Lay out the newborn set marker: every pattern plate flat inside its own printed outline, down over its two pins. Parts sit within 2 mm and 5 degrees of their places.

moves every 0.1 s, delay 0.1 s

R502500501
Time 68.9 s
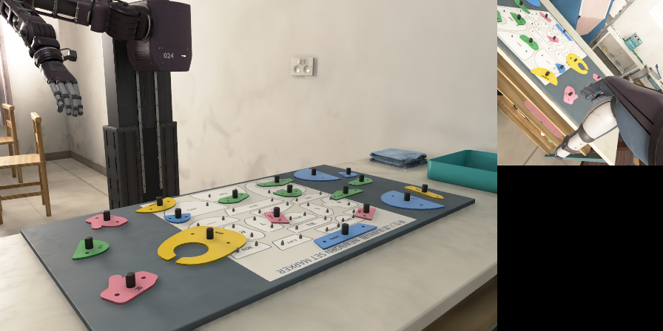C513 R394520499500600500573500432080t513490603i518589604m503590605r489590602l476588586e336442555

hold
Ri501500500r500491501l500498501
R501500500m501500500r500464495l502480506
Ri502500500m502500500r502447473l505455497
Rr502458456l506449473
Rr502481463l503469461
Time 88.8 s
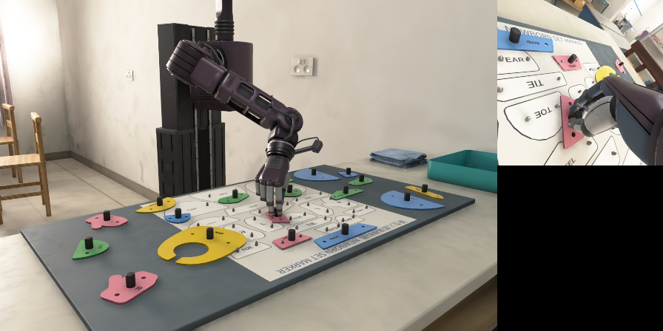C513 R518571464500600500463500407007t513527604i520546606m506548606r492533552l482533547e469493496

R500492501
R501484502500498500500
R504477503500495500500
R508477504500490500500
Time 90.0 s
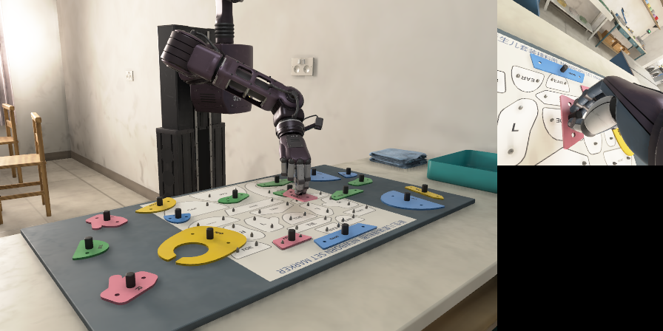C513 R531560468499600500516500401007t513527604i520546606m506548606r492534551l482533546e465487496

R516500505500481499500
R517500505500481499500
R517499505500481500500
R517499505500480500500
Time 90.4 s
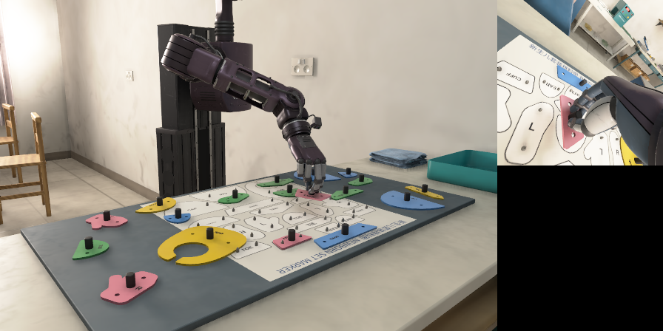C513 R538560469499600500543500410007t513527604i520546606m506548606r492534551l482533546e465489496

R517499505500480499500
R517499505500480499500
R517499506500480500500
R517499506499480500500m499495498l500501499e509496501
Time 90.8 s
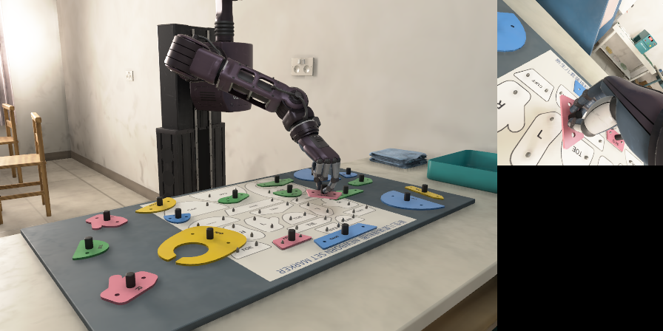C513 R545560471500600500567500426007t513527604i520546606m506548606r492534551l482533546e467489496

R516499505500481500500
R516499505500481500500
R517499505500480499500e508509500
R517499505500480500500
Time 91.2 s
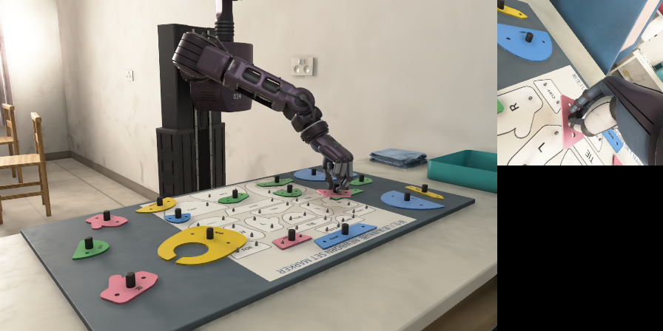C513 R554560473500600500587500451007t513527604i520546606m505547606r492534551l482534545e473489497

R516500505500480500500
R516501506499480500500
R516501506499480500500
R516504506500480500500
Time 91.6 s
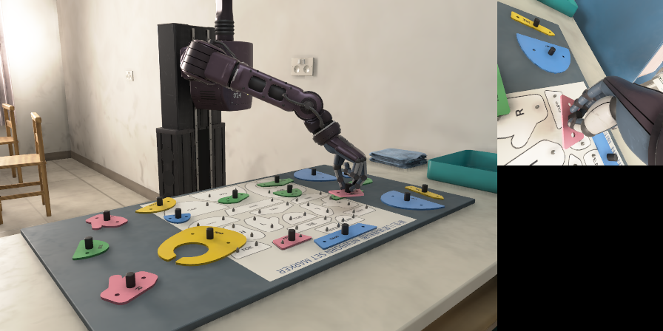C513 R561560475499600500598501478007t513527604i520546606m505547606r492534551l482534545e478493498

R517508506500480499500
R515513505500482499500
R510518504499487500500
R505516503499493500500
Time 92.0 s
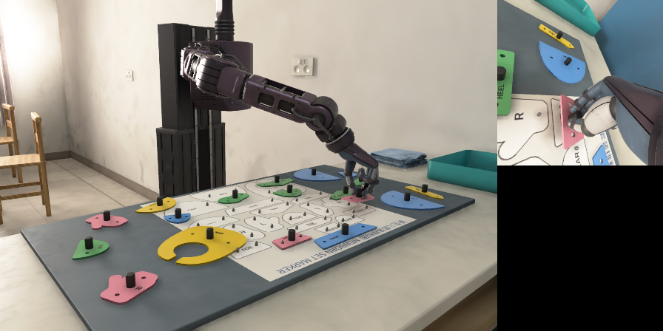C513 R566565476500600500600500500007t513527604i520546606m505547606r492534551l482534545e484500500

hold
R500501501
hold
Rt500506499
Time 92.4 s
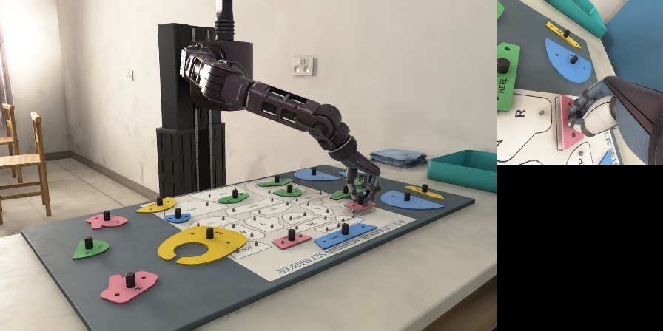C513 R567568476500600500600500504007t513527604i520546606m505547606r492534551l482534545e487504501

R500499502499499499500
R499500502498497498500
R498502502498497497500
R499504502499498498500
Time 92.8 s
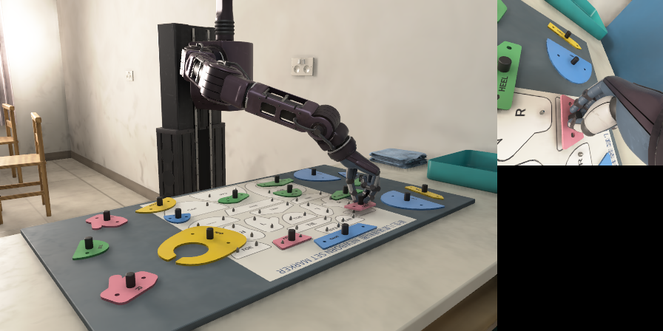C513 R567569477503600498600498507007t513527605i520546606m505547606r492534551l482534545e486505501

R500506502
R500506502
R500505501
hold
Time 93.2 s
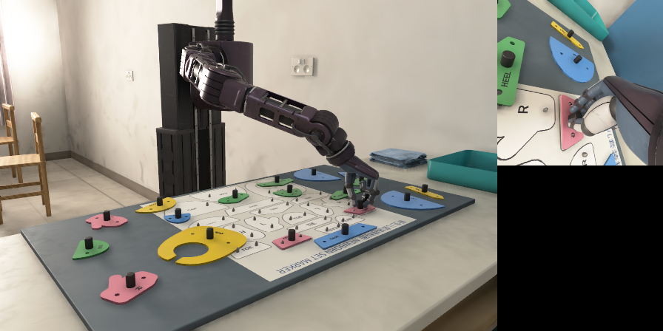C513 R567571477503600498600497508007t513527605i520546606m505547606r492534551l482534545e486506501

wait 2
Rt500505498i499498499m500497498
R499499501t500502500i500499500m500499500
Rt500499500i500501500m500501500
Rt500497500i500503500m500503500
R500499502t500495500i500505500m500505500
R500497502t500493499i500511499m500510499r500500502l500500501
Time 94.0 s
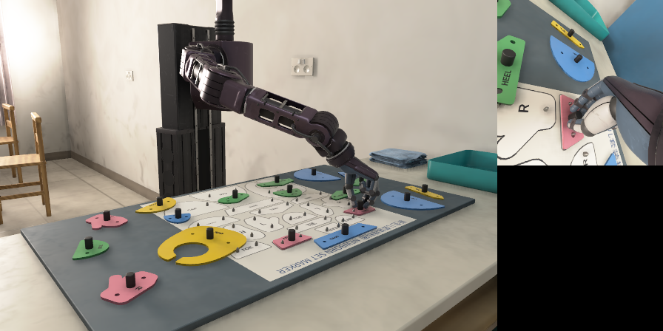C513 R567571477503600498600497508012t513525605i520548606m505549606r492534551l482534545e486507501

R500487501t500497500i500508500m500507500r500499502l500499503
R499478502t500500499r500499503l500499503
R493476510500497500500t500502500i500501500l500499503
R486479519500494501500r500500502e479481492
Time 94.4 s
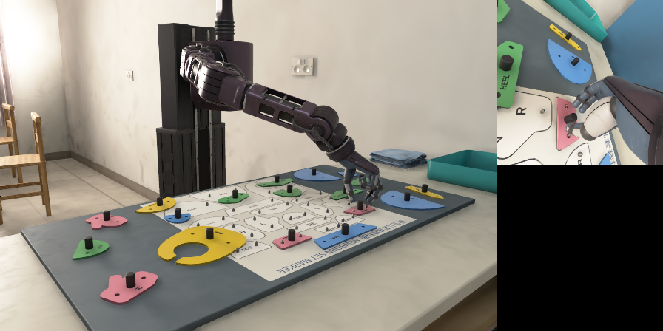C513 R567567477503600498600497508024t513520604i520557606m505557606r492534553l482533548e485504500

R478485529500490501500e471483492
R472489537501487501500r500500501e467489493
R468493541501486501500e465492495
R467497543501485501500e467495497
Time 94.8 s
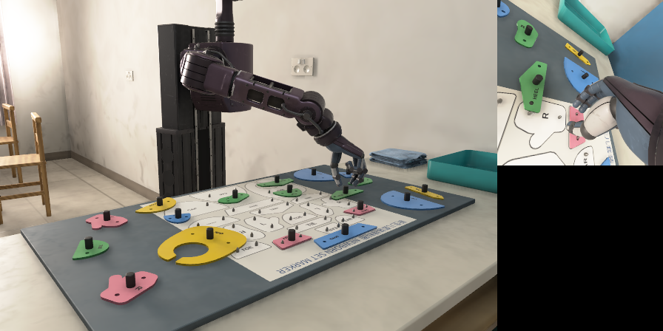C513 R557560489502600498597498523022t513522604i520557605m505557606r492533555l482532549e470497497

R468499543500485501500e472495498
R468500544500485501500
R467499544501485501500
R467499543501485502500
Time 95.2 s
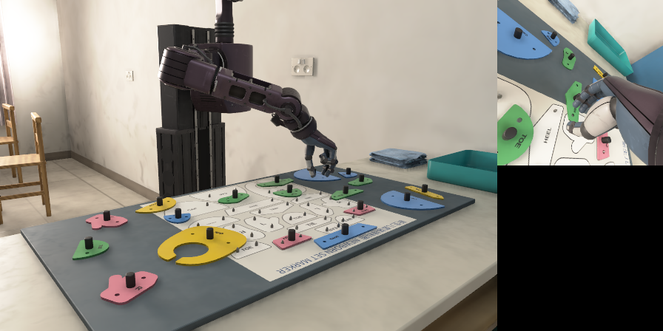C513 R545560505502600498591499541022t513522604i520557605m505557606r492533555l482532549e461496496

R467500543501485502500
R468501543501485502500
R470504540501486501500e483499502
R473507536501487501500
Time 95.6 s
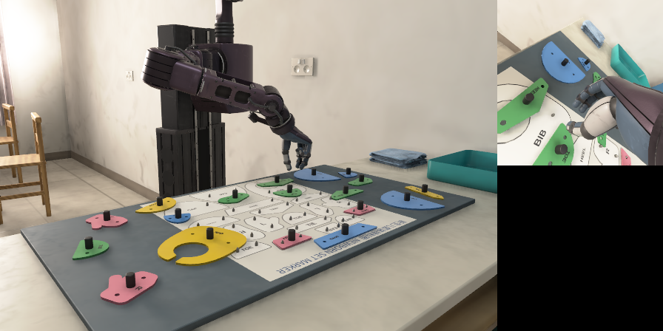C513 R530559524500600499579500561022t513522604i520557605m505557606r492533555l482532549e450496497

R480509528501490501500
R487510518501494501500
R494506509
R498502504500499500500
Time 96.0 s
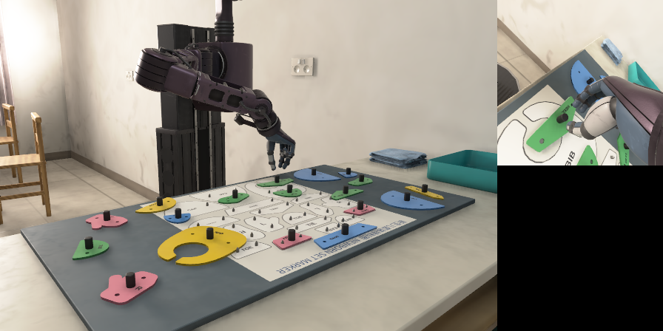C513 R522563534500600500571500570022t513522604i520557605m505557606r492533555l482532549e448497498

hold
hold
R502509500
R502517500t500505500i500495500m500494499
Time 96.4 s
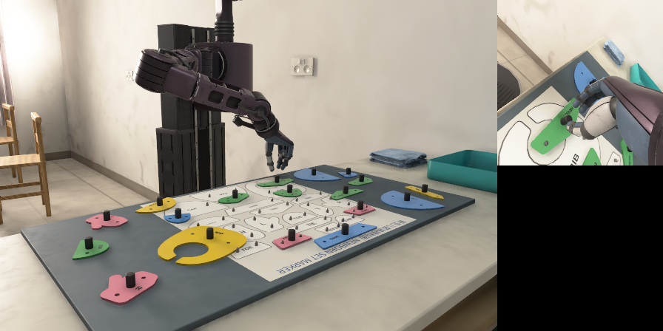C513 R522563534500600500571500571022t513522604i520557605m505557606r492533555l482532549e448497498

R502519501
R501514501t500505500i500495500m500494500
R500508501t500504500i500495500m500496500
R500504501t500504500i500495500m500495500
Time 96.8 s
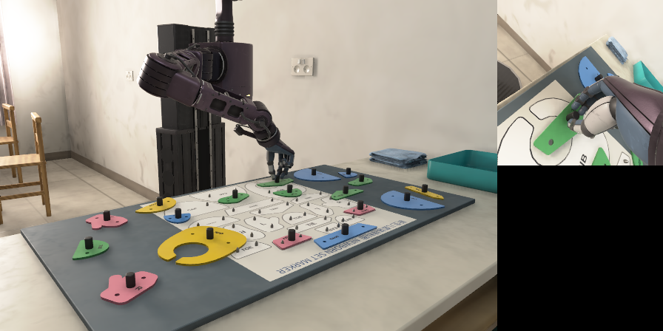C513 R523570534500600500571500571013t513526605i520552605m505551605r492533555l482532549e451500497

R500502501t500505500i500495500m500495500
Rt500503499i499499499m500499499
Rt501506498i499498499m500499499r499501499l501501499
Rr500500498l501501498
Rm500498499r500500497
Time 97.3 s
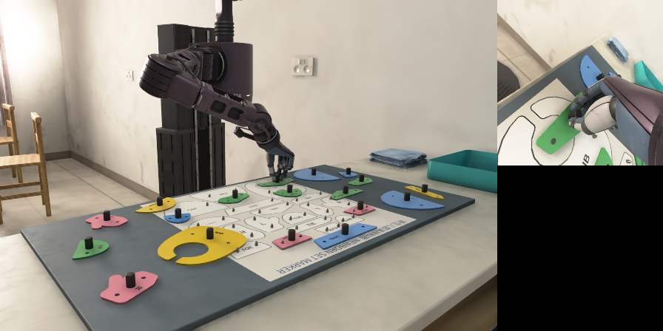C513 R523571534500600500571500571008t513529605i520549605m505549605r492534555l482533549e451500497

Rt500504499l500500498
hold
hold
R500495501r500501499l500501499
R500488500
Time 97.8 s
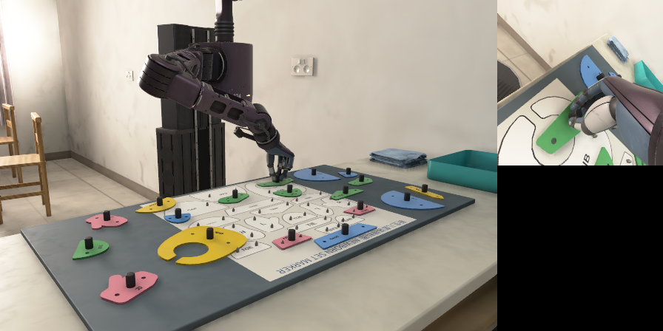C513 R522571534500600500571500571008t513529604i520549606m505549605r492534552l482533547e451500497

R500480497
R500476492
R498479481500499500500
R497485468500498500500
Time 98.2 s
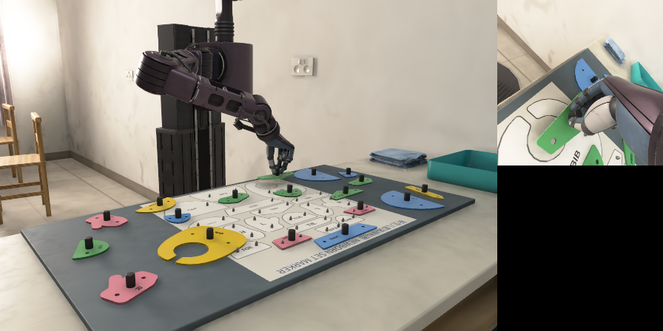C513 R522564532500600500571500570008t513529605i520549606m505549605r492534551l482534546e448498498

R496491456500497500500
R495495448500496500500
R495498444500496500500e499498500
R495500443500497500500e507497498
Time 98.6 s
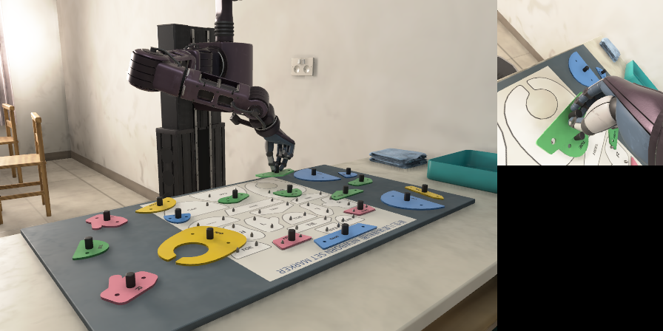C513 R520560515500600500568500573008t513529605i520549606m505549605r492534551l482534546e444497499

R495501444499497500500e513501497
R495503446499497501500e516504497
R495507454499497501500e519506497
R496511463499497500500e520507497
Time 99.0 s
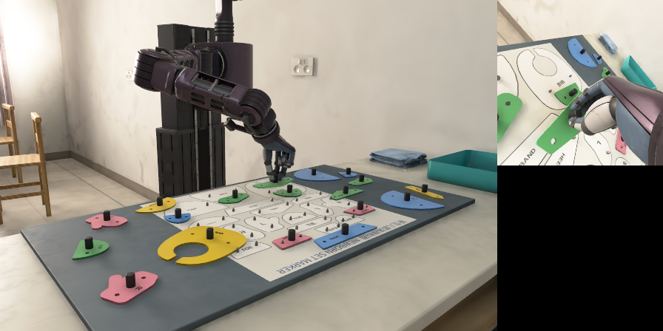C513 R518560491500600501565499576008t513529605i520549606m505549605r492534551l482534546e448497498

R498516476
R499519487
R500513495
hold
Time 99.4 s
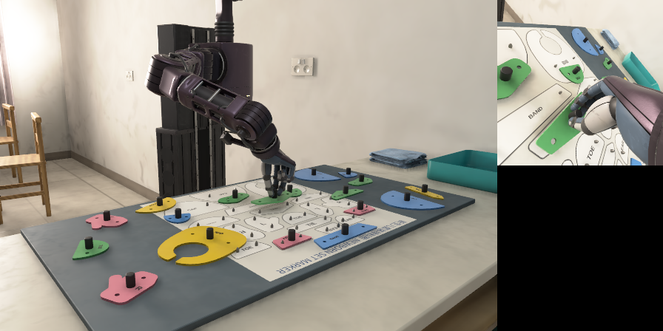C513 R517567479500600501563499578008t513529605i520549606m505549605r492534551l482534546e456501497

hold
hold
R498500502497499499500
R497501503496499498500
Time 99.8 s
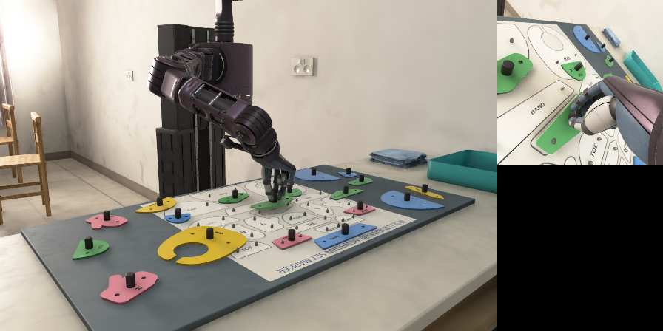C513 R517568479500600500563500578008t513529605i520549606m505549605r492534551l482534546e456501497

R498503503497500498500
R499506502
R500507501
R501506501
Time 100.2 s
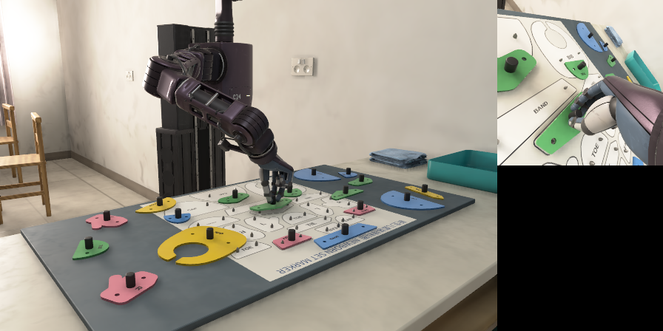C513 R516570480502600496562501578008t513529604i520549606m505549605r492534551l482534546e454501497

R500504501
hold
hold
R499499501t501503499i500498499m500499500r500500499
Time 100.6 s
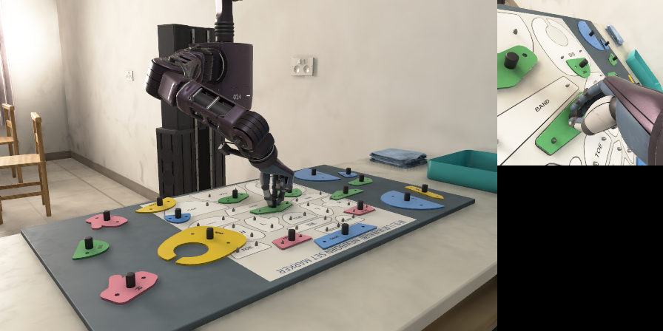C513 R516571479502600496562501578008t512529604i520549605m505549605r492534551l482534546e454502497

Rt500501500i500499500r500500499
Rt500499500i500501500m500501500r500500501
R500499502t500497500i500503500m500503500r500500501
Rt500495500i500505500m500505500
R500497501t500494500i500507500m500507500r500500502l500500501
R500488501m500505500
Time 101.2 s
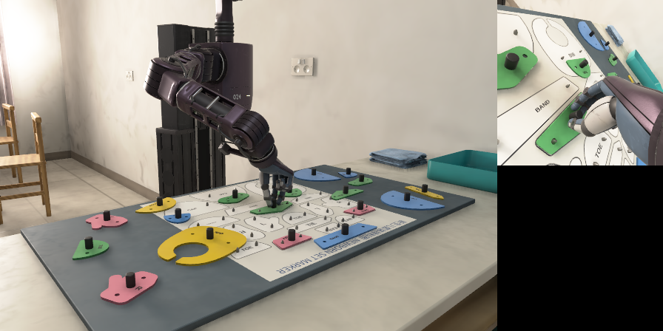C513 R516571480502600496562502578014t512526605i520552605m505552605r492534551l482534546e454502497

R501479503500499500500m500502500r500499502l500500501
R503476510500496500500r500500502l500500501
R507480518500493500500r500500502l500499503
R512485528501490501500i500499500
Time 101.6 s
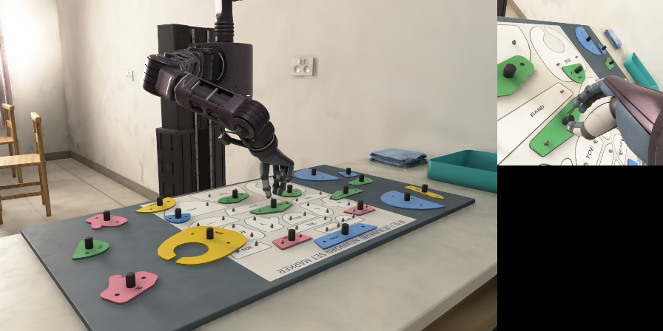C513 R517563482502600496559502580023t512522605i520557605m505557605r492534554l482534547e452499497

R515490536501487502500e508493499
R516494540501485502500e514494498
R516498540501485501500
R515502538501486501500
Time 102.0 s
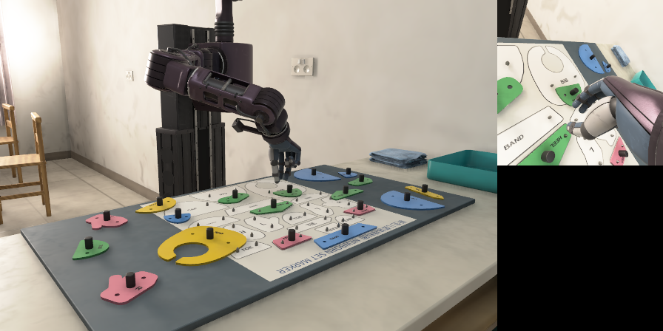C513 R523560496501600498543502590022t512521605i520556605m505557605r492534555l482533550e457497496

R514506535501487501500
R510509526501490501500
R507510517501494501500
R503506508
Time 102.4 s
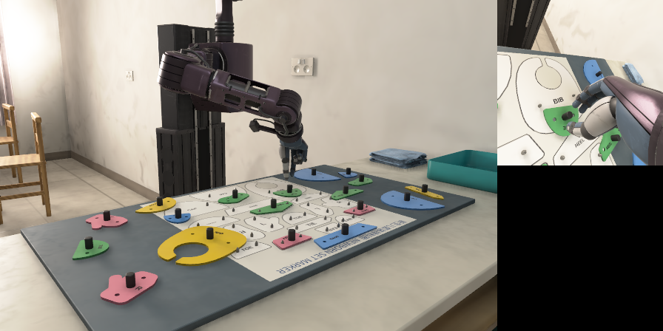C513 R528562508500600499528501596022t512521605i520556605m505557605r492534555l482533550e463498496

hold
hold
hold
hold
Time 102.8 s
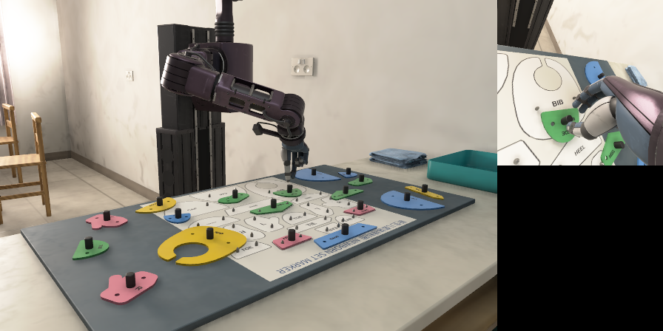C513 R529564510499600499526501596022t512521605i520556605m505557605r492534555l482533550e464499496

R500507501500500499500
R501515501501500499500t501506500i500494500m500495500
R501516501
R501513501i500494500m500495500
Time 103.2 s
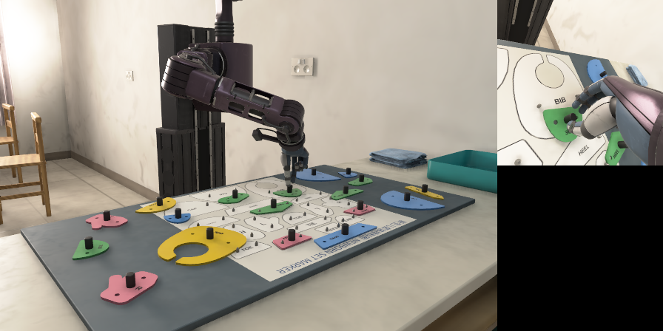C513 R529568510500600500526500596014t513525605i520552606m505553605r492534555l482533550e465501497

R500508502t500505500i500494500m500495500
R500504502t500504500i500494500m500495500
Rt499500500i500493500m500495500
R500501501t500503499i499498499m500499499
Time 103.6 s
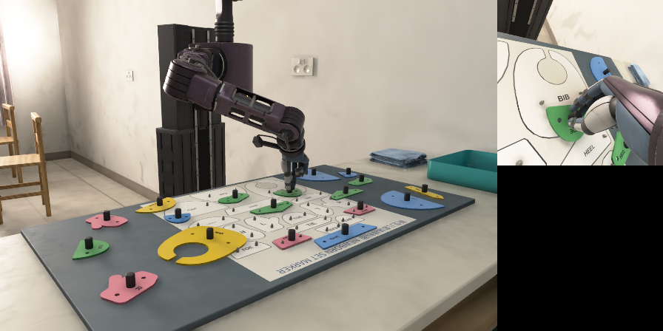C513 R529571510500600500526500596008t513528605i521547606m505549606r492534555l482533550e465503497

Rt501508498i498497498m500498498r500500499l501500499
Ri499498498r500500497l500500498
Rt501507498i500499498
Rl500500498
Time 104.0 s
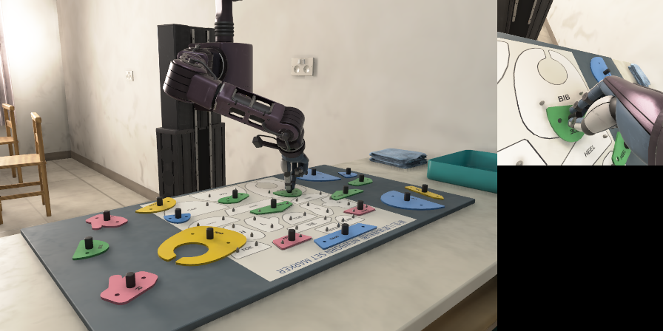C513 R529571510500600500526500596007t513528605i520546607m505549605r492534553l482533548e465503497

Ri499498498r499500498l500500498
Rt501505499
R500499501r500501499
R500494501e500493499
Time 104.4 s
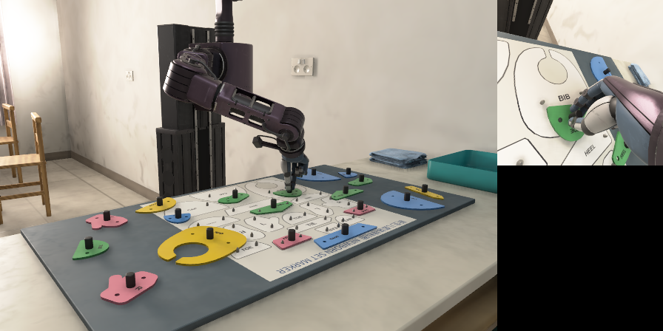C513 R529571510500600500526500596007t513528605i520547606m505549605r491534551l482533546e465503497

R500488501e498490499
R500481500500503500500e494490499
R500477497500507500500
R500479494500513500500t500506498
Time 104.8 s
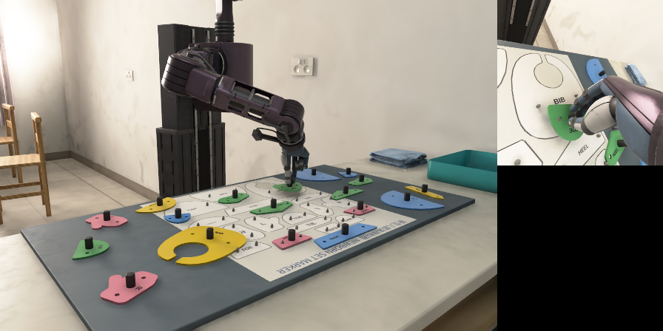C513 R529564509500600500531500595007t513528605i520547606m505549605r492535551l482533546e463498496

R500484492500518500500
R500490490500520500500r500500499
R500495490500520500500
R500498490500521500500
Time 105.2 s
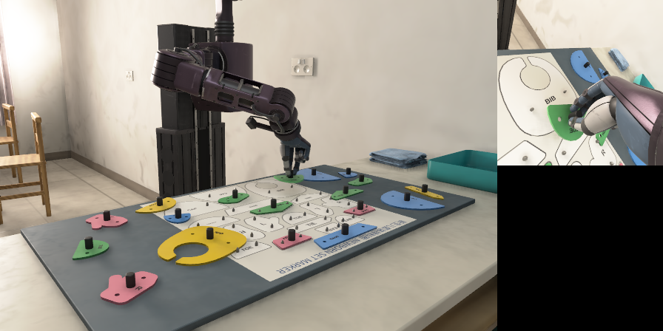C513 R529560505500600500556500583007t513529604i520547606m505549605r492535550l482533546e457497496

R500499491500521500500
R500499491500520500500
R500499491500520499500
R501500490500520499500
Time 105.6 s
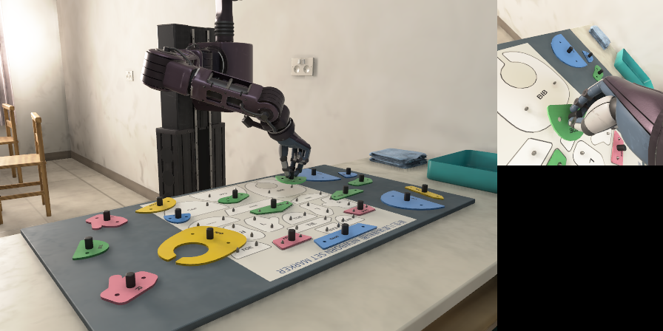C513 R529559501500600500575500566007t513529604i520547606m505549605r492535550l482533546e452496497

R500500490500520500500
R500500491500520500500e491494501
R500499491499521500500
R501499490499521500500
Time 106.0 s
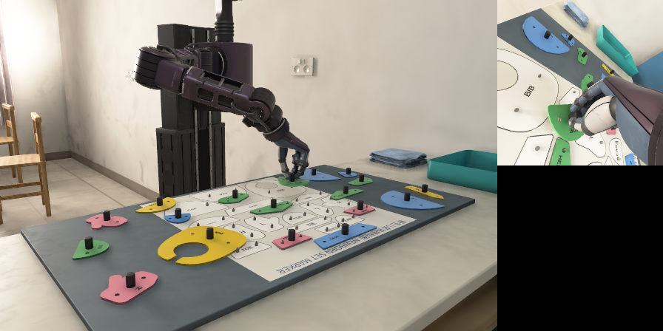C513 R529560496501600500593499537007t513529604i520547606m505549605r492535550l482533546e447494498

R500499490500520500500
R500500490500520500500
R500500491500520500500
R501499491500521500500
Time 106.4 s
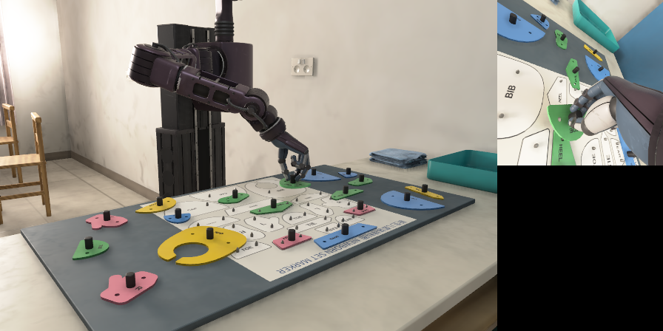C513 R529560492501600500599499513007t513529604i520547606m505549605r492535550l482533546e445494498

R501499491500521500500
R500499490500521500500
R500500490500521500500
R500500491500521500500
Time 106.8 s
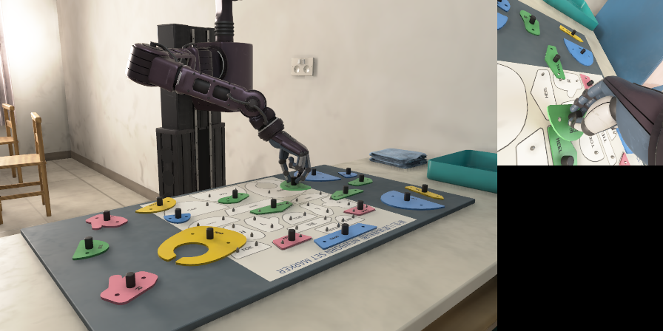C513 R529559487501600500598499483007t513529604i520547606m505549605r492535550l482533546e443493499

R501499491500521500500
R501499490500521500500
R501499490500520500500
R500500490500520500500
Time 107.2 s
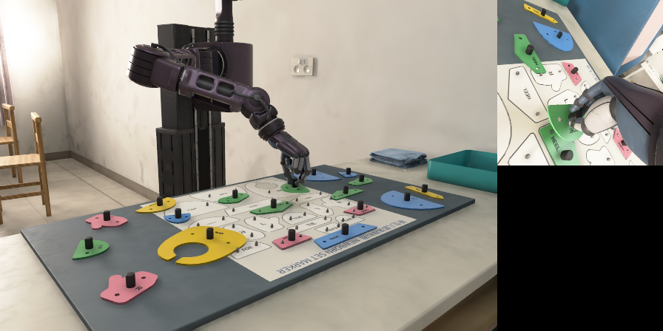C513 R529559483501600500589499454007t513529604i520547606m505549605r492535550l482533546e444494498

R500500491500521500500e507499498
R500500491500521500500e509498498
R501499490500521500500
R500499490500520500500
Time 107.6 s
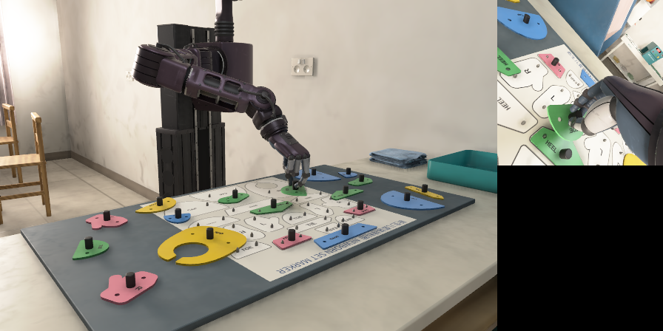C513 R529560478501600500569500427007t513529604i520547606m505549605r492535550l482533546e448494498

R500499491500520500500
R500499491500521500500
R501500490500521501500
R501500490500520501500
